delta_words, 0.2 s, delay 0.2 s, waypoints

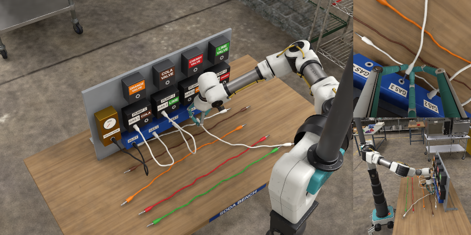R 80 1434 1325, -13 97 18, -81 0 -59, 7, tips 0 -18 199, 3 3 196, -6 3 197. Base. Camera 1492, -1 73 69, 100 1 0

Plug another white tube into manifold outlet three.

R left 5 up 8 away 8 tipaway 1 tipleft 1 open 11t500532486i496480495m507481494
